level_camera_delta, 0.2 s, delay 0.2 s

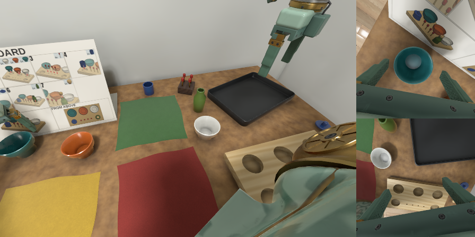R 258 183 365, 0 100 0, 79 0 62, 110. L -519 365 261, -9 99 13, 79 -1 61, 110. Base. Head -38 47. Camera 449, 0 73 68, 100 0 0

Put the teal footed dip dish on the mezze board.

R500500500 L494536502501500501500
